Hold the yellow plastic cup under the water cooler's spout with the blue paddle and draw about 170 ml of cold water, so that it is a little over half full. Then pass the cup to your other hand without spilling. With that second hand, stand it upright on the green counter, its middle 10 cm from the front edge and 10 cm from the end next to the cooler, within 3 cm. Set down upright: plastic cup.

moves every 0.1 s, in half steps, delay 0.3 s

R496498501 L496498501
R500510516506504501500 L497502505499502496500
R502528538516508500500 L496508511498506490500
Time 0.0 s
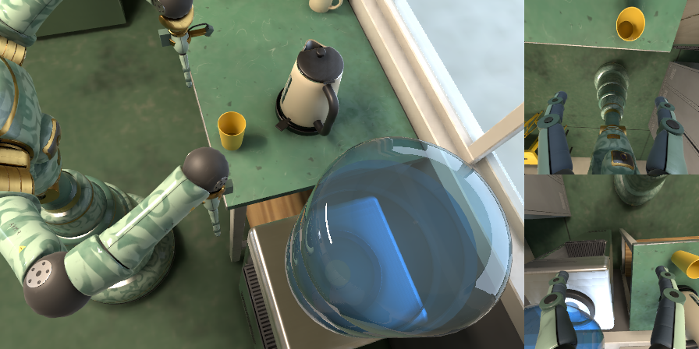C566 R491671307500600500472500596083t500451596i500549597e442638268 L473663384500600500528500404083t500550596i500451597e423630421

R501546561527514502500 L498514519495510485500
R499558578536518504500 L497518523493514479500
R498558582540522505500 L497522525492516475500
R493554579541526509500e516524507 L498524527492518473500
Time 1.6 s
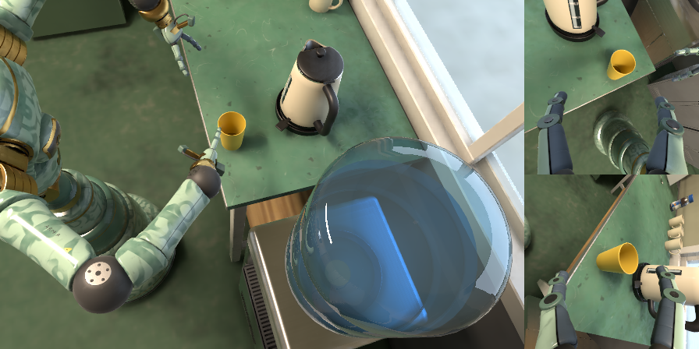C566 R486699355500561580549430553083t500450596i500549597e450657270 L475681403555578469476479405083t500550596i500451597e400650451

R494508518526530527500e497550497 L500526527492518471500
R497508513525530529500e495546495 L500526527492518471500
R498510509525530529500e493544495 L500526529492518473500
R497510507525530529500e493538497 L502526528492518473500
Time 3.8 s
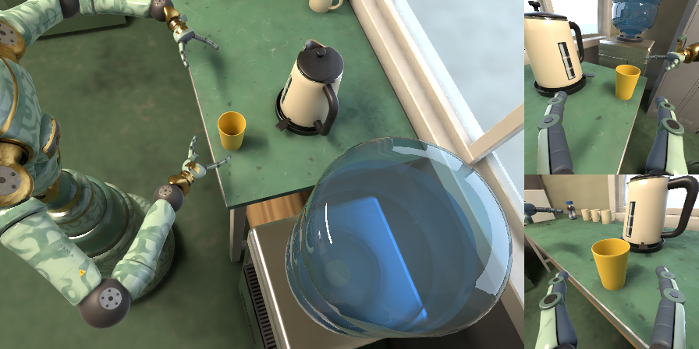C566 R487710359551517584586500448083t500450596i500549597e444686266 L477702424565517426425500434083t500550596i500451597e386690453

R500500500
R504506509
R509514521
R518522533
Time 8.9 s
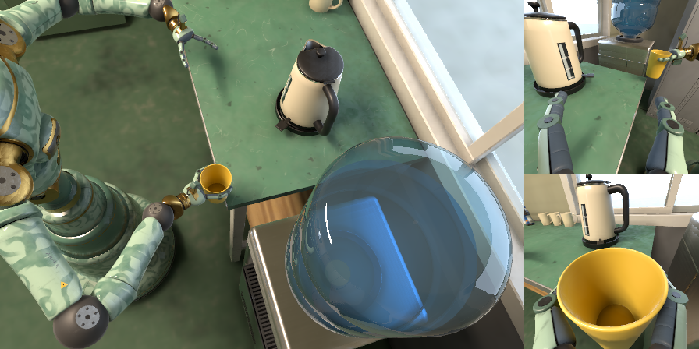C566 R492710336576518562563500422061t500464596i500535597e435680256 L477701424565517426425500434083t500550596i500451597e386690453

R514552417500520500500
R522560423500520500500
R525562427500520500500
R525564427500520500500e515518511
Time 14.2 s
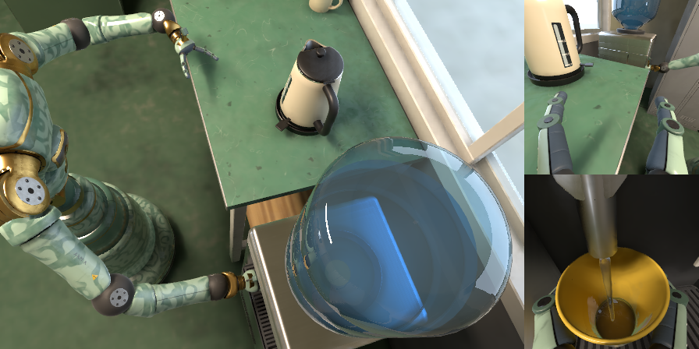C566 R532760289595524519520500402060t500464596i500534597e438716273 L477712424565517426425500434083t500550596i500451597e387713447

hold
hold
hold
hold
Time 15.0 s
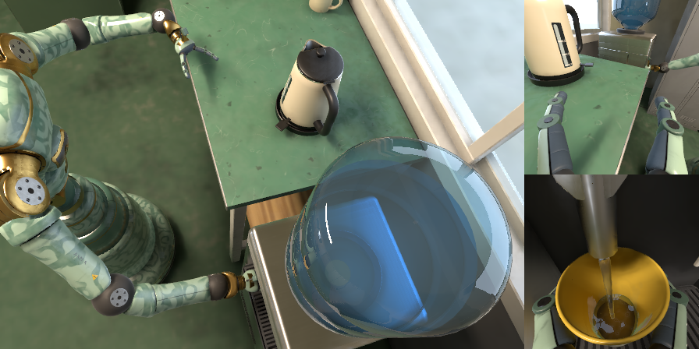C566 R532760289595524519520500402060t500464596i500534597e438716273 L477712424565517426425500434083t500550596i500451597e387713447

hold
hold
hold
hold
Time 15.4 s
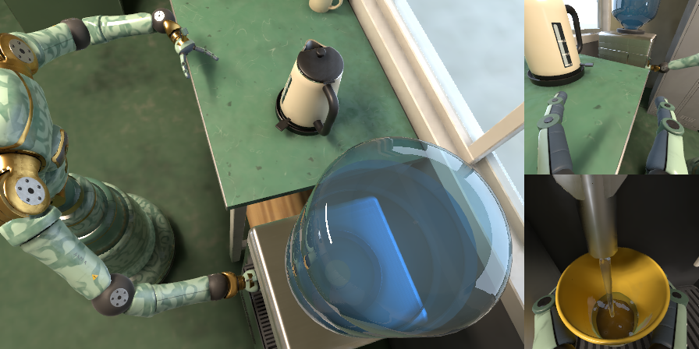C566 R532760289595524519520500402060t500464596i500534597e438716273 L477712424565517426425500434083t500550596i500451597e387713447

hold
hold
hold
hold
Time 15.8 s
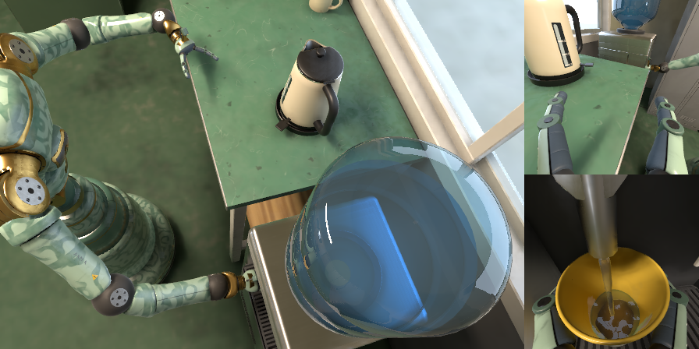C566 R532760289595524519520500402060t500464596i500534597e438716273 L477712424565517426425500434083t500550596i500451597e387713447

hold
hold
hold
hold
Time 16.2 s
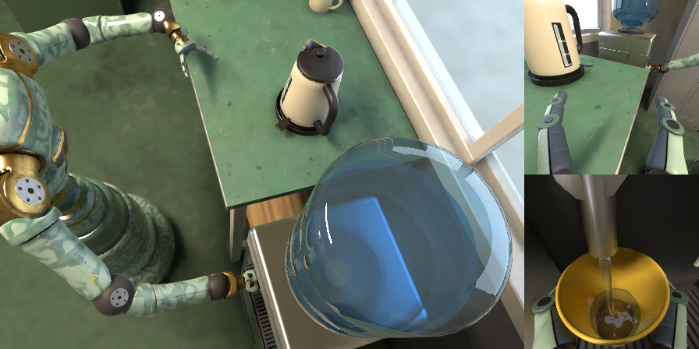C566 R532760289595524519520500402060t500464596i500534597e438716273 L477712424565517426425500434083t500550596i500451597e387713447

hold
hold
hold
hold
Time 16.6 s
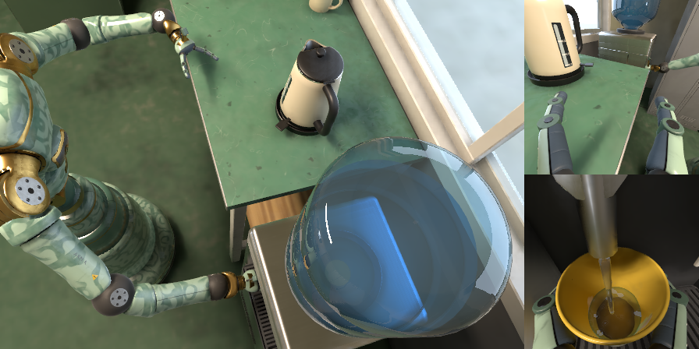C566 R532760289595524519520500402060t500464596i500534597e438716273 L477712424565517426425500434083t500550596i500451597e387713447

hold
hold
hold
hold
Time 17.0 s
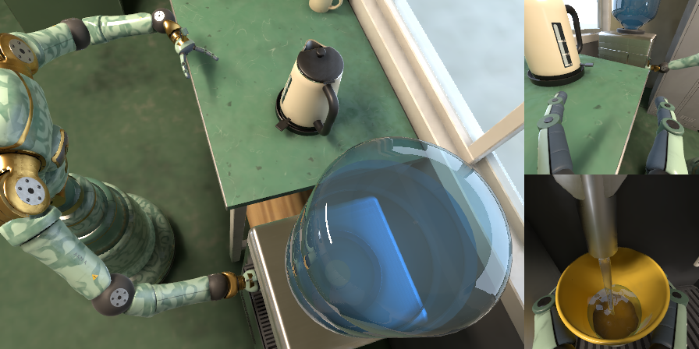C566 R532760289595524519520500402060t500464596i500534597e438716273 L477712424565517426425500434083t500550596i500451597e387713447

hold
hold
hold
hold
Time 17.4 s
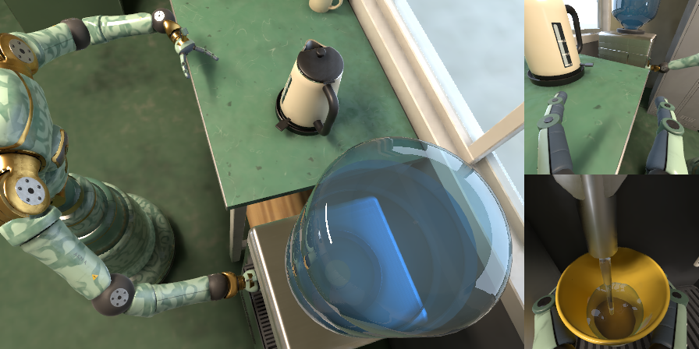C566 R532760289595524519520500402060t500464596i500534597e438716273 L477712424565517426425500434083t500550596i500451597e387713447

hold
hold
hold
hold
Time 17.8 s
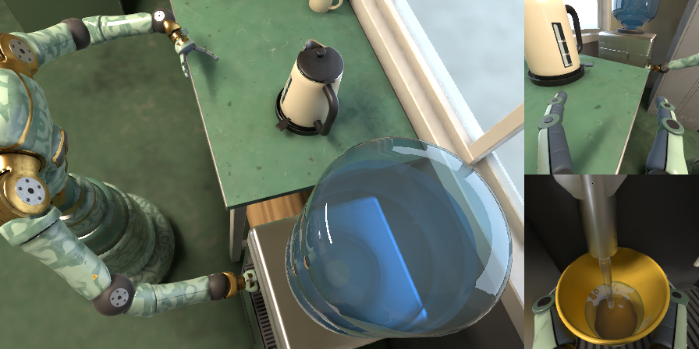C566 R532760289595524519520500402060t500464596i500534597e438716273 L477712424565517426425500434083t500550596i500451597e387713447

hold
hold
hold
hold
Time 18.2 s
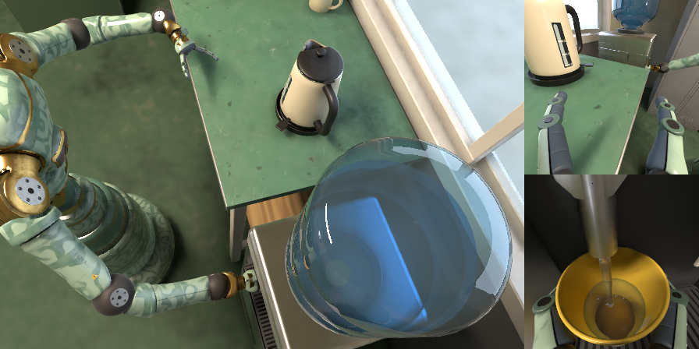C566 R532760289595524519520500402060t500464596i500534597e438716273 L477712424565517426425500434083t500550596i500451597e387713447

hold
hold
hold
hold
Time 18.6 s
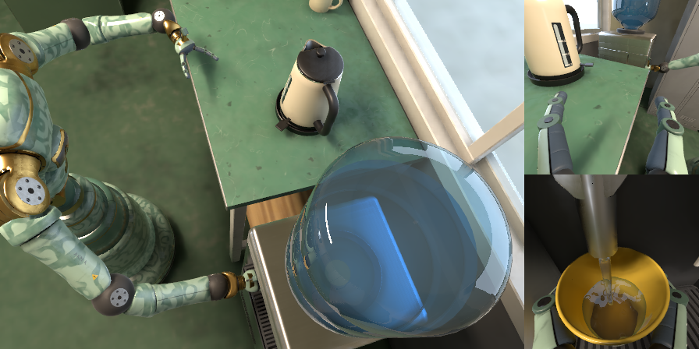C566 R532760289595524519520500402060t500464596i500534597e438716273 L477712424565517426425500434083t500550596i500451597e387713447

R494494499
R485496497
R480494494
R476494493
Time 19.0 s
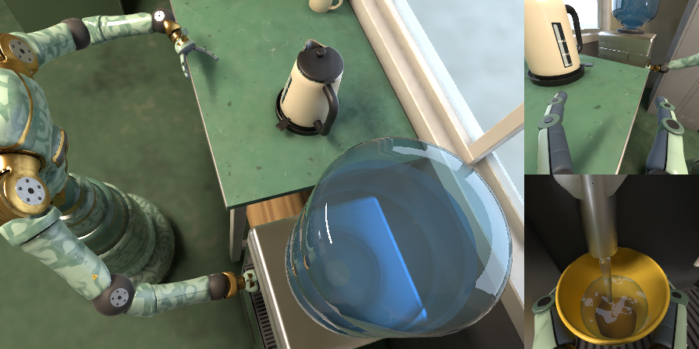C566 R532760289595524519520500402060t500464596i500534597e438716273 L477712424565517426425500434083t500550596i500451597e387713447

R470494492
R461494490
R443494484
R426492480
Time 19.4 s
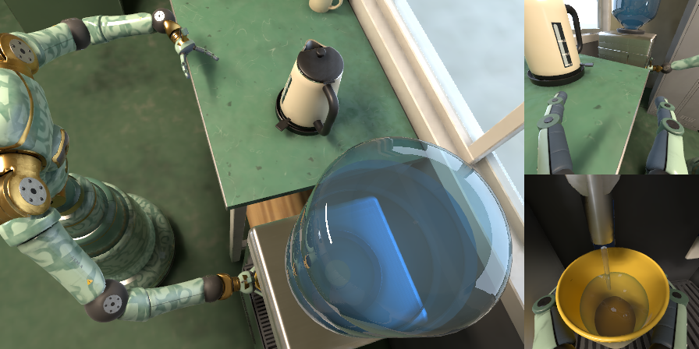C566 R528760288595524519520500402060t500464596i500535597e435716269 L477712424565517426425500434083t500550596i500451597e387713447

R413482485500496498500 L498498500
R409468498500490500500
R427446520500480500500
R448426544500470500500 L498500498
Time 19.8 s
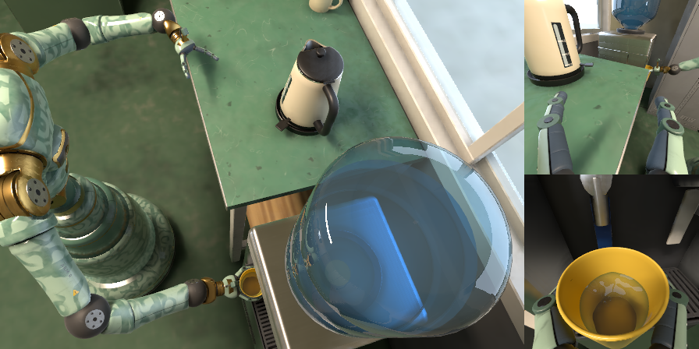C566 R517759285595524519519500402060t500464596i500535597e426713260 L477712423565517426425500434083t500550596i500451597e387713447

R465416557500466500500 L501502487500502500500
R473414561500466500500 L505502474500506500500
R477414562500466500500 L510502461500508500500
R477414564500466500500 L512504452500510500500
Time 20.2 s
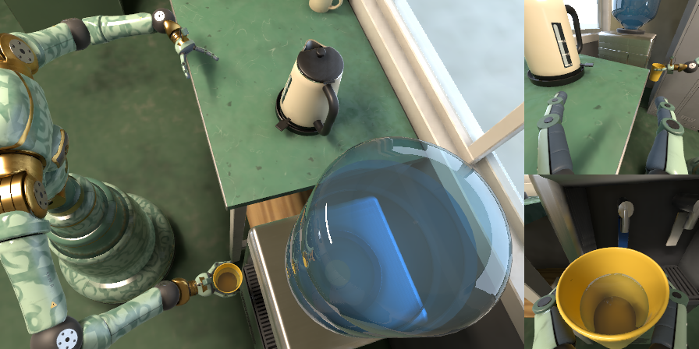C566 R501749289592524532533499406060t500464596i500535597e420697250 L477712423565517426425500434083t500550596i500451597e387713447

R477414564500466500500 L515506446500512500500
R480416566500466500500 L514508444500512500500
R485424573500466500500 L514506442500512500500
R490434584500466500500 L516506441500514500500
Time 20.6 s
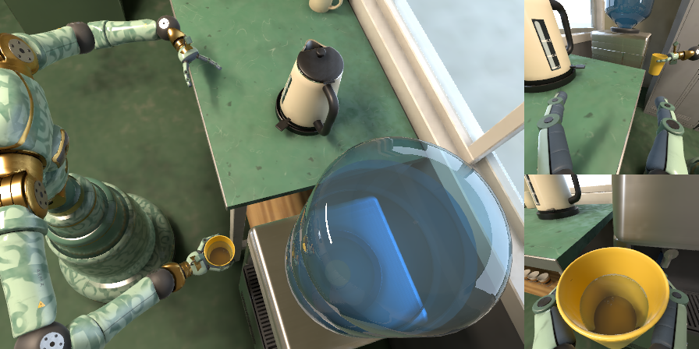C566 R496730303580524554556499417060t500464596i500535597e422682247 L479713415560517422421500439083t500550596i500451597e391715445

R498452595500468500500 L516506441500514500500
R508470599500470500500e539610536 L514506444500512500500
R514484601500472500500e554608558 L514506444500512500500
R516494601500474500500e561590572 L514506444500512500500
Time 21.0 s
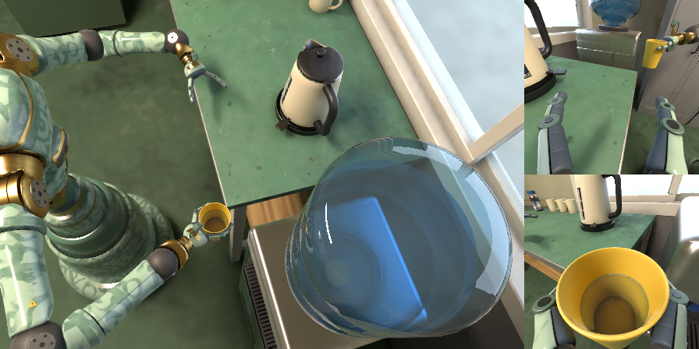C566 R493714320564525573576500434060t500464596i500535597e423681248 L483715402552517416415500447083t500550596i500451597e398717440

R516500593500476500500e560568575 L513506446500512500500
R514500581500480500500 L512504450500510500500
R511498567500484500500 L509504459500510500500
R508498554500486500500 L509502465500508498500
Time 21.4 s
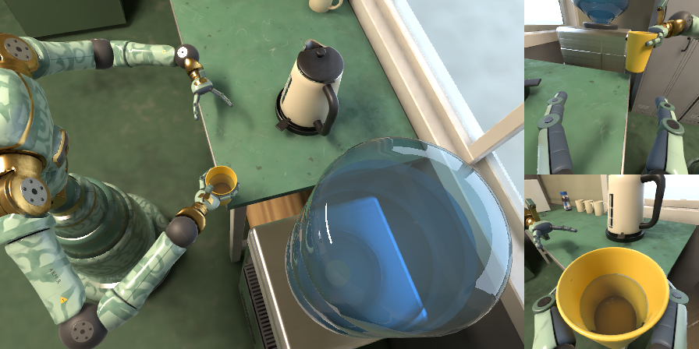C566 R496711342547525585588500452060t500464596i500535597e433702259 L487717390544518412411500455083t500550596i500451597e405719435

R505498542500490500500 L506502472500506498500
R502498528500492500500 L502502479500504500500
R499498515 L500500490
hold
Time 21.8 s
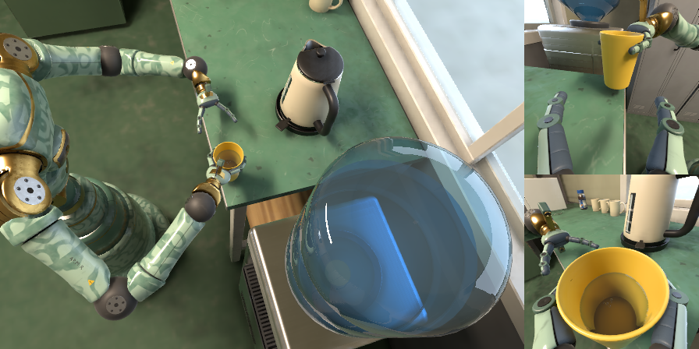C566 R499711357535525591593500464060t500464596i500535597e442710272 L490718380537517409407500462083t500550596i500451597e411719429

hold
hold
hold
hold
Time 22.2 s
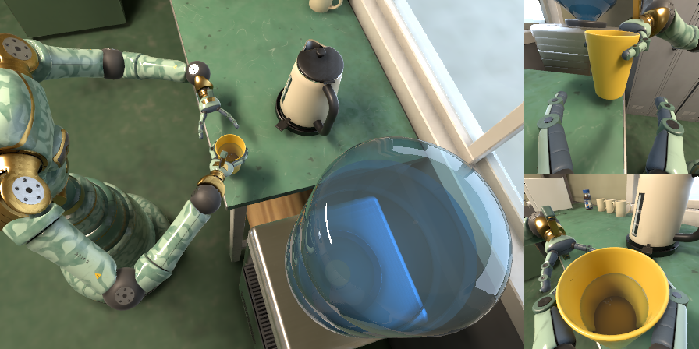C566 R499711361531525592595500468060t500464596i500535597e444711275 L490719377536517408407500464083t500550596i500451597e413719428

L497498503
R498498500
hold
hold
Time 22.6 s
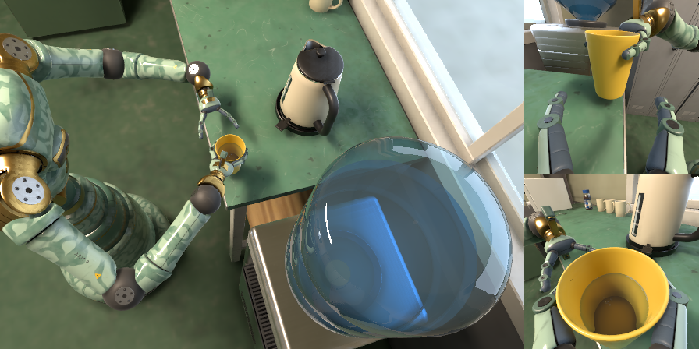C566 R499711361531524592595500468060t500464596i500535597e444711275 L490719377536517408407500464083t500550596i500451597e413719428

R496496501498500498500 L503498487
R496496501497500497500 L510500473
L518500459
R498498500498500498500 L520498451
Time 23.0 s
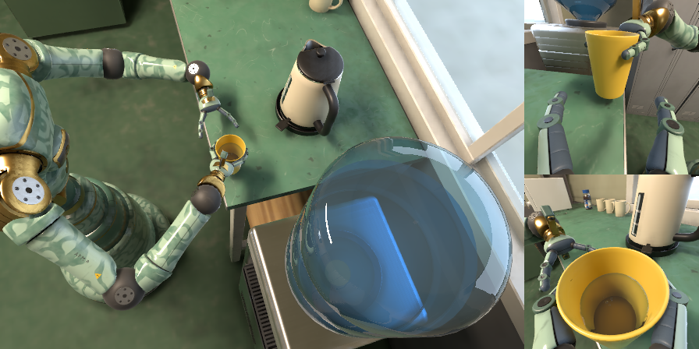C566 R500711361531524592595500468060t500464596i500535597e444711275 L490719378536517408407500464083t500550596i500451597e413719428

R496498501498500498500 L518498451
L515498456
R496498501500500498500 L512498462
L510498469
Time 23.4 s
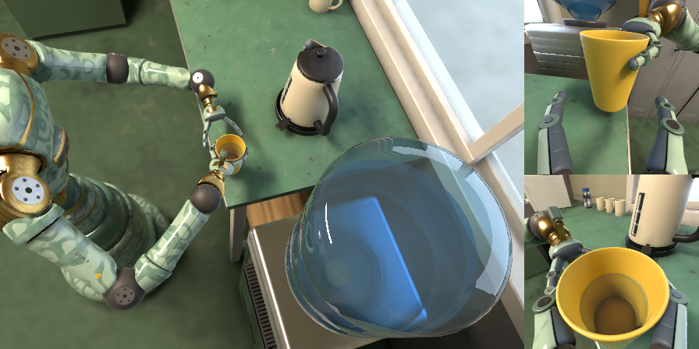C566 R499711361532526591595498468060t500464596i500535597e445711275 L494719369536517408407500464083t500550596i500451597e417719423

L507498478
L503498485
L500498492
hold
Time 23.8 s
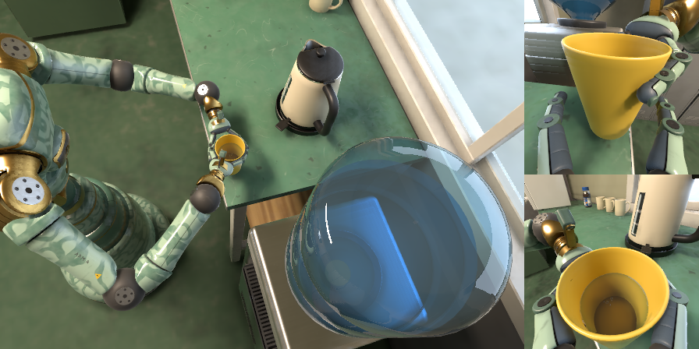C566 R499711361532526591595497468060t500464596i500535597e444711275 L498719361536518408407500464083t500550596i500451597e421718417

L496498501
hold
hold
hold
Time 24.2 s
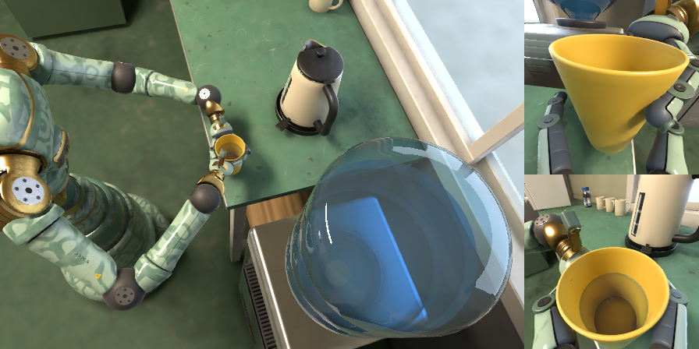C566 R499711361532526591595497468060t500464596i500535597e444711275 L499719358536517408407500464083t500550596i500451597e423718416

hold
R497496503
hold
hold
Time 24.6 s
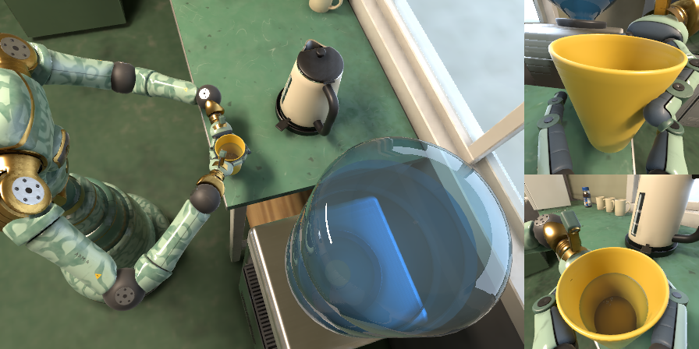C566 R499711361532526591595497468060t500464596i500535597e444711275 L499719358536517408407500464083t500550596i500451597e422718416

hold
Lt500495500i500505500
hold
Lt500495500i500505500
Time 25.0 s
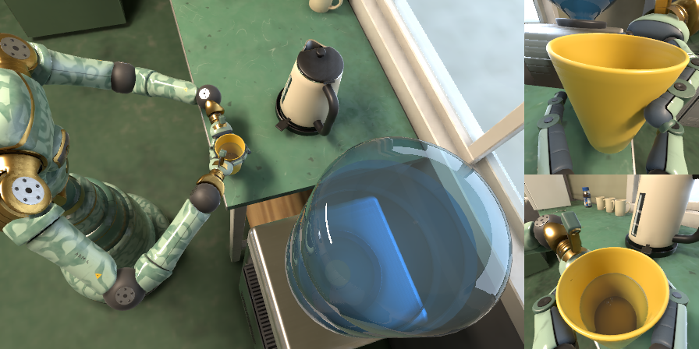C566 R499711362532526591595497468060t500464596i500535597e445711275 L499719358536517408407500464083t500550596i500451597e422718416

Lt500496500i500504500
Lt500496500i500504500
Li500504500
Lt500497500i500504500
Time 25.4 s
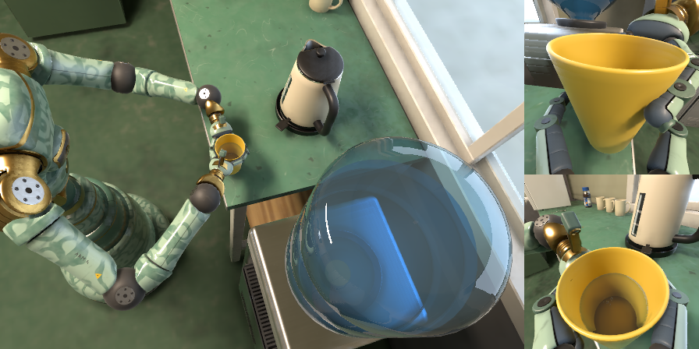C566 R499711362532526591595497468060t500464596i500535597e445711275 L499719358536517408407500464078t500545597i500456597e422718416

Li500504500
Lt500497500i500504500
Lt500497500i500504500
Lt500497500i500504500
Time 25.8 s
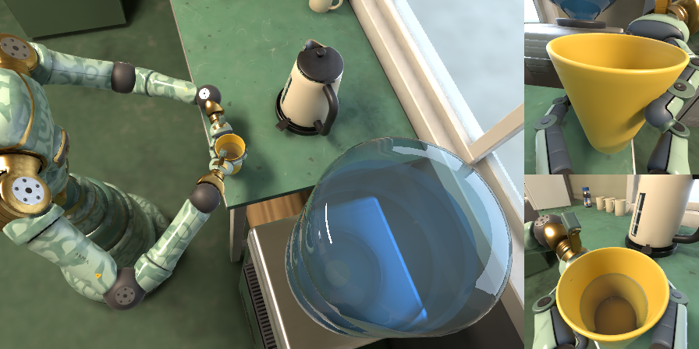C566 R499711362532526591595497468060t500464596i500535597e445711275 L499719358536517408407500464069t500540597i500461597e422718416

Lt500497500i500499500
Lt500498500i500505500
Lt500494501i500513500
Lt500489501i500521499
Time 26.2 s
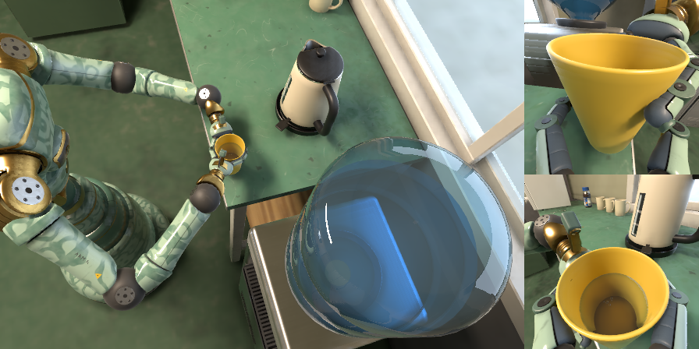C566 R499711362532526591595497468060t500464596i500535597e445711275 L499719358536517408407500464062t500537597i500464597e422718416

Lt500489500i500519499
Lt500487499i500520498
hold
Lt500488500
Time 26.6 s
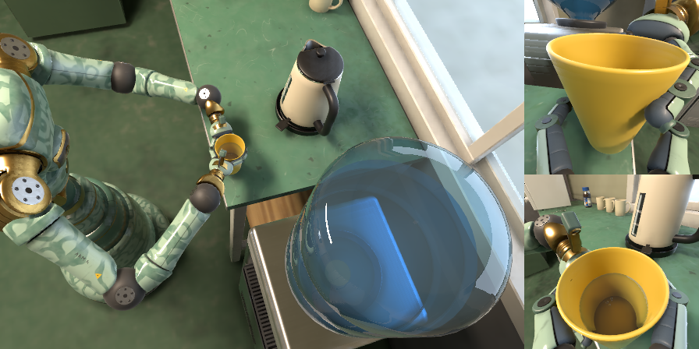C566 R499711362532526591595497468060t500464596i500535597e445711275 L499719358536517408407500464060t500536597i500465597e422718416

hold
hold
Rt500506500i500491500
Rt500501500i500500501
